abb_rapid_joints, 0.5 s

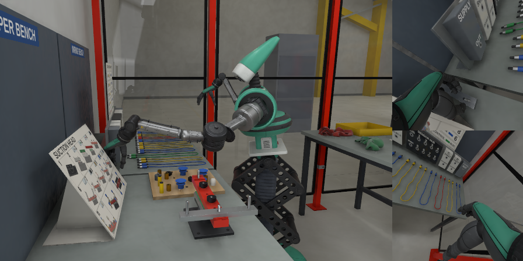R joints 17 55 44 117 66 -112 1, 377 -480 225, 0 0 -100, 100 0 0, 96, tips 15 -12 123, 21 106 124, 4 106 125, -13 107 122, -28 104 102. L joints 63 55 -36 63 75 -67 -23, 630 457 58, 0 0 -100, -96 30 0, 30, tips 15 -24 125, 24 -70 126, 6 -69 126, -10 -40 66, -22 -39 60. Torso joints 232. Base. Camera 84 1589 463, 17 -96 -20, -98 -18 1
T_ROB_R: MoveAbsJ [17.5,55.4,44.3,116.7,66.3,-112.4,0.6], vmax, fine, tool0;
T_ROB_R: g_MoveTo 96.0;
T_ROB_R: Set_thumb [15.0,-12.0,123.1];
T_ROB_R: Set_index [21.1,105.7,124.2];
T_ROB_R: Set_middle [4.0,106.3,125.3];
T_ROB_R: Set_ring [-12.5,106.7,121.6];
T_ROB_R: Set_little [-28.1,104.4,102.2];
T_ROB_L: MoveAbsJ [63.2,54.9,-35.5,62.7,75.1,-67.1,-23.3], vmax, fine, tool0;
T_ROB_L: g_MoveTo 30.2;
T_ROB_L: Set_thumb [15.4,-24.3,124.5];
T_ROB_L: Set_index [23.7,-69.7,125.6];
T_ROB_L: Set_middle [6.5,-69.4,125.7];
T_ROB_L: Set_ring [-10.1,-40.2,66.3];
T_ROB_L: Set_little [-21.6,-39.1,60.0];
Set_torso [232.0];
Set_base [0.0,0.0,0.0];

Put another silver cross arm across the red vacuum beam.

T_ROB_R: Set_thumb [14.9,-12.0,123.1];
T_ROB_L: MoveAbsJ [58.9,54.7,-35.1,62.6,75.6,-63.3,-24.4], vmax, fine, tool0;
T_ROB_L: g_MoveTo 30.6;
T_ROB_L: Set_thumb [15.5,-24.0,124.6];
T_ROB_L: Set_middle [6.5,-69.3,125.7];
T_ROB_L: Set_ring [-10.1,-40.2,66.4];
T_ROB_L: Set_little [-21.4,-39.1,60.1];
Set_base [0.0,-0.2,0.0];
